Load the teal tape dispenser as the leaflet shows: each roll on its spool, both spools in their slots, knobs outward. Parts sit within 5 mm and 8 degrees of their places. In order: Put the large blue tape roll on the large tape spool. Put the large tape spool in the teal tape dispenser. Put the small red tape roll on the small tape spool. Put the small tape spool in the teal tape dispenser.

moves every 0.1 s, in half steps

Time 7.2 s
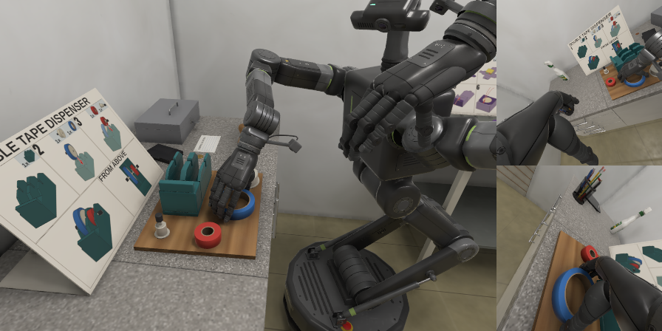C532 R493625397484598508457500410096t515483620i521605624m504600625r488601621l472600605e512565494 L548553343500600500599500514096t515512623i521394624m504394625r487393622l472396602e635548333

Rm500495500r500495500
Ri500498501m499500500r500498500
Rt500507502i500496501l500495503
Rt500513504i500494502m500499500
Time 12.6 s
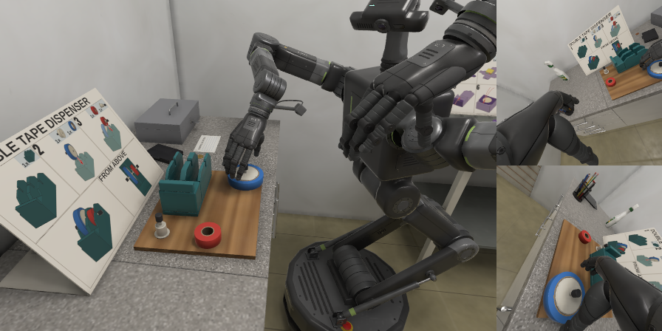C532 R500615426486599508457501410096t515483620i522610622m504612623r487599621l473603603e513557523 L548553343500600500599500514096t515512623i521394624m504394625r487393622l472396602e635549333

Rt500505503r503440454l506435473
Ri501497502m501496502r503469454l505455455
Rl503484461
Rr500499492l500499482
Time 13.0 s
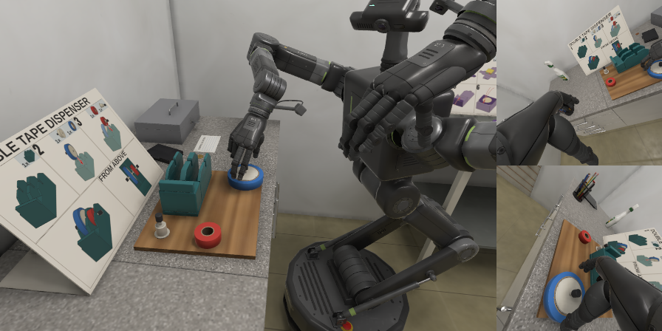C532 R500615426486599508457501410096t515488623i523606624m506607626r490540572l478539566e513557523 L548553343500600500599500514096t515512623i521394624m504394625r487393622l472396602e635549333

Rr500500495l500500494
Rr500501496
Rt500502501i500498501
R500488503500500497500t500510501i500491501m501494499
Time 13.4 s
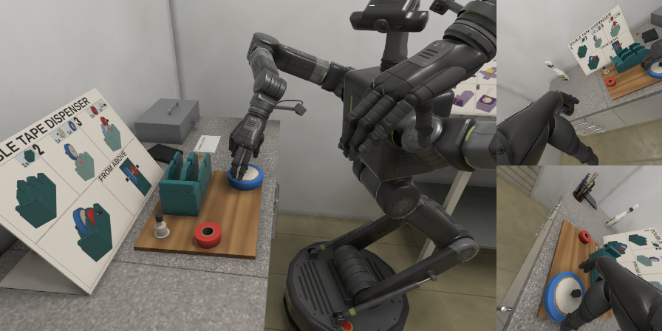C532 R500615426486599508457501410096t515488623i524605624m506606626r490540567l478539560e513557523 L548553343500600500599500514096t515512623i521394624m504394625r487393622l472396602e635549333

R499470504498502493500t500516501i500485501m501488499r500500499
R496464507495508488500t500513501m500489500
R492476512492514482500i500490499m500488500e505494515
R492496512491516484500i500489500m500487501e501502514
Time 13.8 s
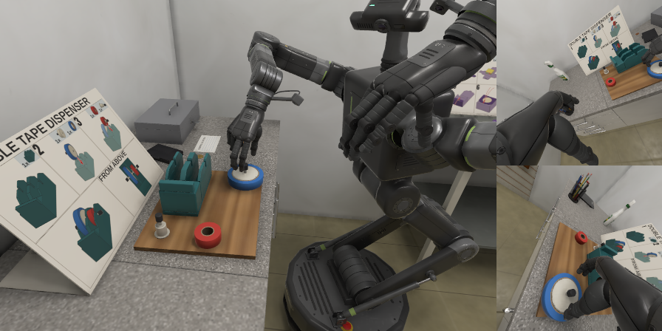C532 R499610427494600506452502412072t515504627i523590625m506593625r490540566l478539560e514556525 L548553343500600500599500514096t515512623i521394624m504394625r487393622l472396602e635549333

R494516510491518489500t500501498i500488500m500488500
R495528506493516493500t500507499i500487500m500488500
R497524503494514498500t500509500i500488500m500488500
R499518501t500510500i500495500m500488500
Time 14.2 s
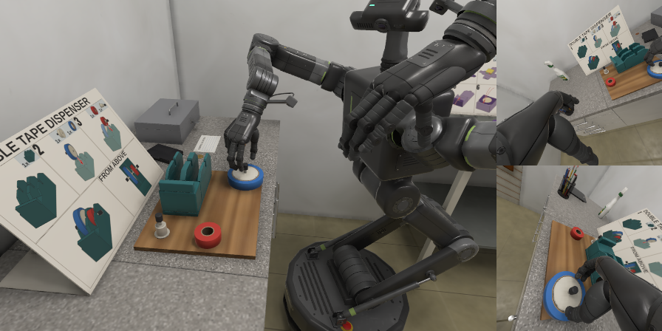C532 R498614428500600501443501418051t515510625i523574625m506578625r490540566l478539560e513559527 L548553343500600500599500514096t515512623i521394624m504394625r487393622l472396602e635549333

R501508501t500511500i500495500m500495500
R501502501t500510500m500495500
Rt500502500i500499500m500499500
Rt500503499i500497499m500495499r500500499l501501499
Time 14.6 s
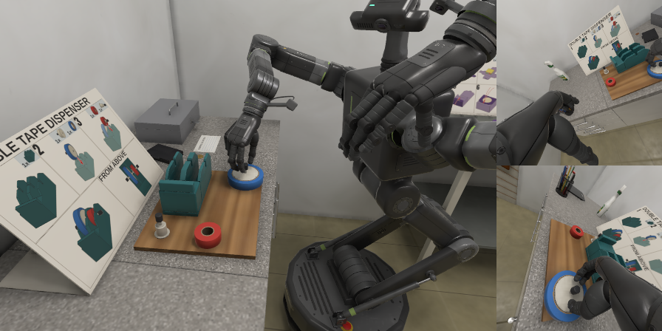C532 R498615428500600500442500419035t515520625i523570625m506570626r490540566l478539560e513559527 L548553343500600500599500514096t515512623i521394624m504394625r487393622l472396602e635549333

Rt500503500i500499500m500499500r500501500l501500500
Rt500504499m500499499r500501500
Rt501508499i500497500m500497499r500500499l500500499
Rt501513497i499494499m500494498r500500497l500500497 Lr500503501
